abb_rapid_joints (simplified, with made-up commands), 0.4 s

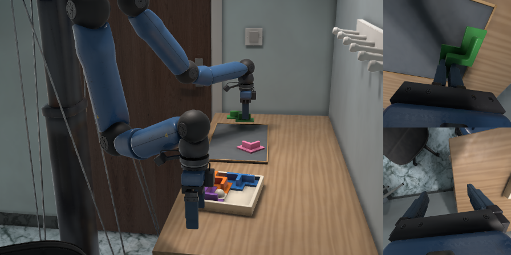R joints 36 8 107 0 -115 -36, 399 -446 135, 0 0 -100, 0 100 0, 94. L joints 44 32 61 0 -93 -42, 470 594 76, 0 0 -100, -3 100 0, 12. Torso joints 745. Base. Camera 560 -1437 682, -16 94 -31, 99 16 -2
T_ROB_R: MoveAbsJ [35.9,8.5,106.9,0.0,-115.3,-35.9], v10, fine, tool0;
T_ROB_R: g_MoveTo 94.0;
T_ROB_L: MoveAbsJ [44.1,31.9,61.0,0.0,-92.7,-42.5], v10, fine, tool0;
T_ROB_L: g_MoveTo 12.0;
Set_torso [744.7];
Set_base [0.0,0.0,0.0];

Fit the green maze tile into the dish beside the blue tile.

T_ROB_L: MoveAbsJ [36.7,23.1,79.8,-0.2,-103.0,-25.3], v300, fine, tool0;
T_ROB_L: g_MoveTo 0.0;
